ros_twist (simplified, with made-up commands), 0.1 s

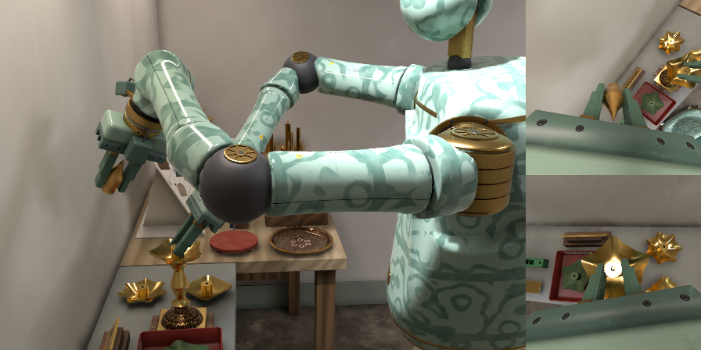R 566 -30 184, 57 28 -77, 48 -88 3, 25. L 613 139 377, 54 -9 -84, -70 -60 -39, 29. Base. Camera 161 1074 714, 19 -93 -31, -98 -20 -2

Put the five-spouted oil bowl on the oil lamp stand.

right_twist: {linear: {x: 0.002, y: -0.007, z: -0.031}, angular: {x: 0.05, y: 0.03, z: 0.00}}
right_gripper: {position: 0.001}
left_twist: {linear: {x: 0.000, y: 0.000, z: 0.000}, angular: {x: 0.00, y: 0.00, z: 0.00}}
left_gripper: {position: 0.000}
cmd_vel: {linear: {x: 0.000, y: 0.000}, angular: {z: 0.00}}
